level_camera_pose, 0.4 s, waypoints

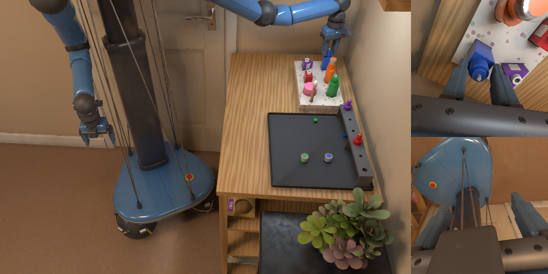R -474 1014 967, -4 99 13, -100 -3 -6, 94. L 505 878 1336, 0 100 0, -97 0 -25, 36. Base. Camera 1821, -3 72 69, 100 5 0
R381754492496599513400497494094 L626719584500600500403500475036 B500500500

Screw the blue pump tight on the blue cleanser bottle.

R381754492496599514400497494094 L626719584500600500464500407019
